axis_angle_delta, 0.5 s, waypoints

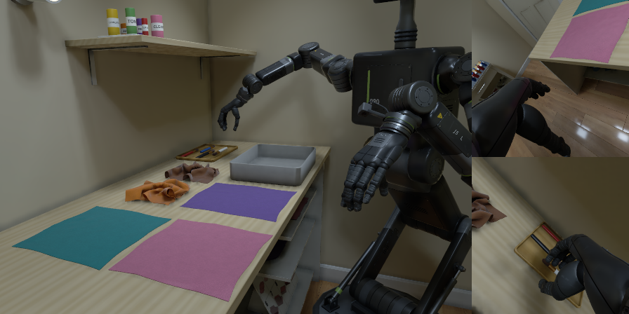R 268 -655 948, 0 0 -100, 73 -69 0, 33, tips 15 23 125, 21 71 125, 4 71 125, -12 72 122, -28 74 109. L 473 247 933, 0 0 -100, -100 0 0, 96, tips 15 12 123, 21 -106 124, 4 -106 125, -13 -107 122, -28 -104 102. Base. Camera 1060 687 1191, -51 -83 -24, -85 53 -2

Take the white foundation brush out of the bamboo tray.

right position: -4.5 -14.3 -6.5; rotation: -0.01 -0.01 -1.00 10.4; gripper: 3.3; thumb: 0.0 0.0 0.0; index: 0.0 0.0 0.0; middle: 0.0 0.0 0.1; ring: 0.0 0.0 0.0; little: 0.0 0.0 0.0
left position: 0.0 0.0 0.0; rotation: 0.02 0.99 0.10 0.1
base: 0.0 0.0 0.0
